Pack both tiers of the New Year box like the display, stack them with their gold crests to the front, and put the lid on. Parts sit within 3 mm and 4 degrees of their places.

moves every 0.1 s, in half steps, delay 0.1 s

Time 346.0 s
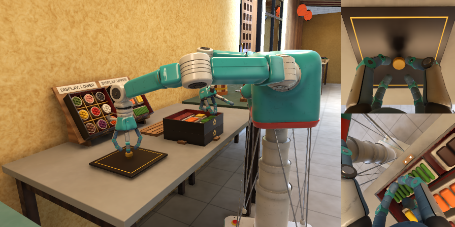C514 R547575536530593480423536552105t500401605i508500623m500519591r492500623e546511616 L454589473500600499480501598041t500527623i527500623m500473623r473500623e517518443

R507492495523500535500 L502494498
R505490497525500536500
R502490498519500528500
R504494499512500519500
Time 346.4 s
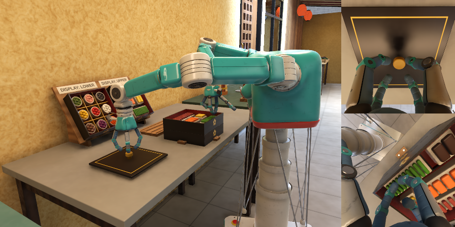C514 R548574536505600496417507555105t500401605i508500623m500519591r492500623e547499607 L454589473500600499480501598041t500527623i527500623m500473623r473500623e517518442

R504496501506500509500
hold
hold
R500486498500496500500
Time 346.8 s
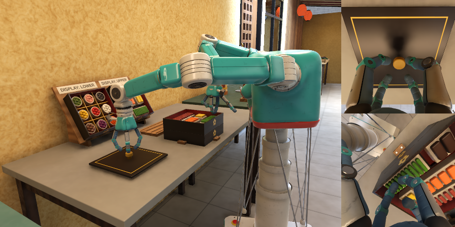C514 R548574536499600500417499555105t500401605i508500623m500519591r492500623e548495603 L454589473500600499480501598041t500527623i527500623m500473623r473500623e517518443

R498474498500488500500
R495474497500472500500
R491482494500456498500
R489490494502450498500
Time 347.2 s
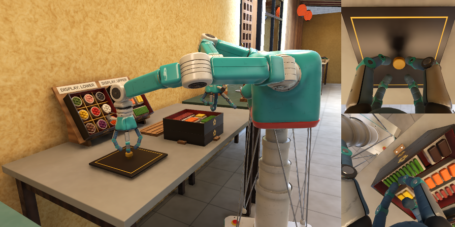C514 R547570536499600500409499542105t500401605i508500623m500519591r492500623e549494604 L454589473500600499480501598041t500527623i527500623m500473623r473500623e517518443

R487494493502448500500e497508495
R487498493500442500500e496510497
R485498493500436498500e494518499
R485498495500434498500e495518497
